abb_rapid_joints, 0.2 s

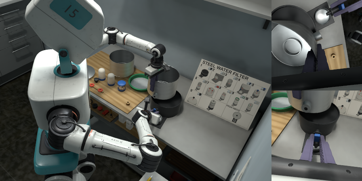R joints 77 21 -109 103 -164 35 -107, 498 110 112, 50 64 -59, 78 -62 0, 16. L joints 85 43 -84 89 -93 93 -11, 509 239 180, -2 -1 -100, -83 -55 2, 5. Torso joints 382. Base. Camera 170 -800 1119, 17 73 -66, 98 -18 5
T_ROB_R: MoveAbsJ [76.9,20.7,-109.4,103.0,-163.9,35.3,-107.0], vmax, fine, tool0;
T_ROB_R: g_MoveTo 16.3;
T_ROB_L: MoveAbsJ [85.0,43.4,-84.2,88.9,-92.7,92.8,-11.0], vmax, fine, tool0;
T_ROB_L: g_MoveTo 4.7;
Set_torso [381.9];
Set_base [0.0,0.0,0.0];

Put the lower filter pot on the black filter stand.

T_ROB_R: MoveAbsJ [76.9,20.7,-109.4,103.0,-164.0,35.3,-107.0], vmax, fine, tool0;
T_ROB_R: g_MoveTo 0.5;
T_ROB_L: MoveAbsJ [84.5,37.3,-84.5,83.9,-94.3,91.4,-9.6], vmax, fine, tool0;
T_ROB_L: g_MoveTo 0.0;
Set_base [0.1,0.0,0.0];
